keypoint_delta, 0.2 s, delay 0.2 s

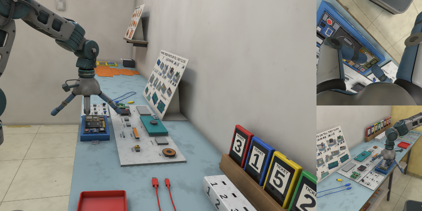R -248 348 829, 3 100 1, -28 0 96, 20, tips 0 -20 128, 124 0 138, 0 19 128, -123 0 138. Camera 389, 3 31 95, 99 -11 0

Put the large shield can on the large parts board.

R500508500501500495498500504t500500500i499500500m500500500r501500500
